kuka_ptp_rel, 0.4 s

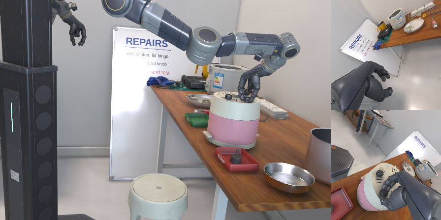R joints 72 70 -54 33 85 -104 -107, 407 -573 207, 0 0 -100, 40 91 0, 18, tips 14 31 124, 24 64 126, 6 64 125, -10 40 62, -21 39 56. L joints 60 33 -30 127 41 -115 -3, 386 310 313, 0 0 -100, -100 9 0, 23, tips 15 -28 124, 24 -66 126, 7 -66 125, -10 -40 66, -22 -39 60. Torso joints 638. Base. Camera -731 -883 460, 83 48 -28, 52 -85 9

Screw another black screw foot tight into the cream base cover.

R: PTP_REL {A1 13.38, A2 -11.49, A3 0.98, A4 26.85, A5 -7.40, A6 16.45, A7 39.61}
R: GRIP(3.0)
R: SET_ring({ring_x 0.1, ring_y -0.1, ring_z -3.0})
R: SET_little({little_x -0.5, little_y 0.5, little_z -2.5})
L: PTP_REL {A1 -0.01, A2 -0.11, A3 -0.10, A4 -0.12, A5 -0.15, A6 0.16, A7 -0.10}
L: GRIP(23.5)
